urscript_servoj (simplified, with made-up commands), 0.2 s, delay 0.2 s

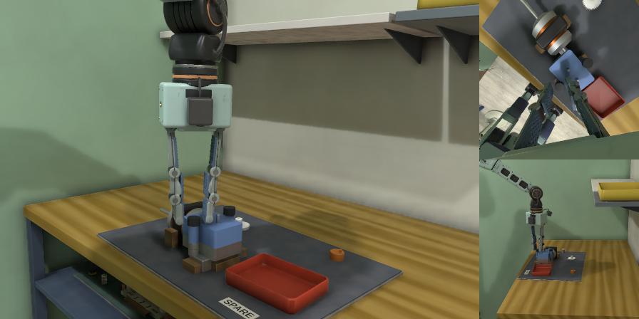R joints -30 22 -11 105 5 54 135, 465 165 97, 0 0 -100, 88 -47 0, 30. Torso joints 302. Base. Camera 95 -313 288, 68 71 -19, 72 -69 3
servoj([-0.5220, 0.3838, -0.1946, 1.8312, 0.0872, 0.9382, 2.3517])
rq_move(200)
set_torso([0.302])
set_base([0.000, 0.000, 0.0000])

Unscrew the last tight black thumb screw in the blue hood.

servoj([-0.5187, 0.3829, -0.1951, 1.8371, 0.0876, 0.9337, 2.3454])
rq_move(255)
